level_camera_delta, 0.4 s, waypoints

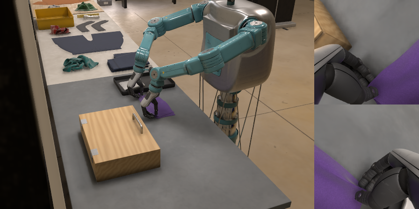R -99 863 1672, 34 93 13, -87 37 -33, 8, tips 15 36 124, 21 59 125, 4 60 125. L -19 862 1461, 35 93 13, 87 -37 33, 9, tips 15 -36 124, 21 -59 125, 4 -60 125. Base. Camera 1736, 0 48 87, 100 0 0

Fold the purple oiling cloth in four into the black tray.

R494498497500500500515t500491501i500507501m500506501 L494498498500500500514t500508501i500493501m500493500
